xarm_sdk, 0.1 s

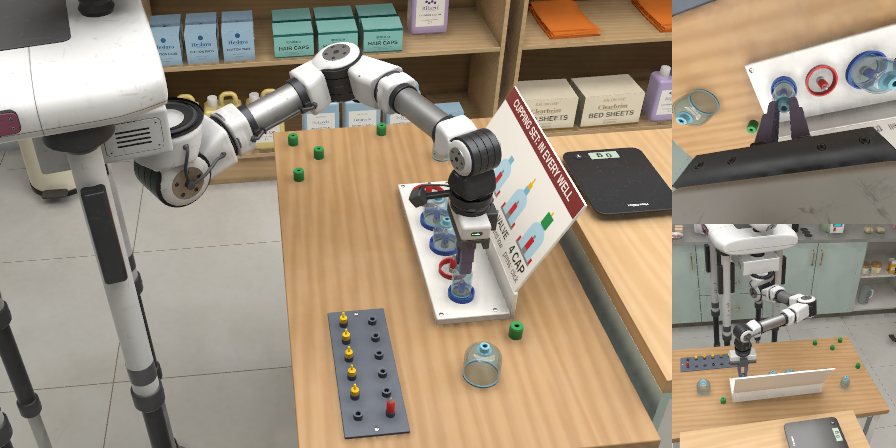R 684 -259 92, 0 0 -100, 22 98 0, 15. Base. Camera 163 -1193 991, 24 76 -61, 95 -31 -2
arm.set_servo_cartesian([684.1, -259.1, 91.6, -179.8, 0.2, 167.2])
arm.set_gripper_position(119)
base.move(0.0, 0.0, 0.0)

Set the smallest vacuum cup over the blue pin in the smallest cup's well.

arm.set_servo_cartesian([684.1, -259.1, 86.2, -179.9, 0.3, 167.2])
arm.set_gripper_position(85)
